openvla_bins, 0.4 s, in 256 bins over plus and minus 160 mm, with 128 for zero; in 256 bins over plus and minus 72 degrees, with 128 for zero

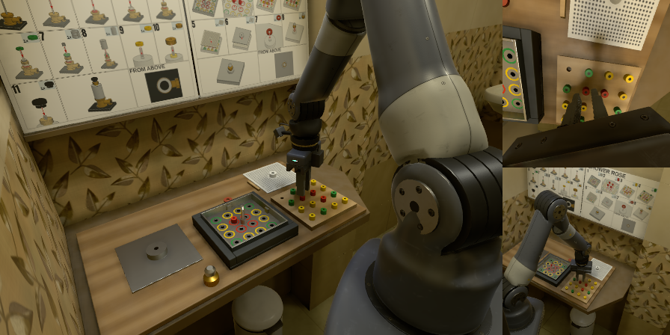R 136 55 803, 5 88 47, 52 -42 74, 21. Base. Camera 492, -5 -88 -47

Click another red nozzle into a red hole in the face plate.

128 139 135 128 128 128 49 128 128 128
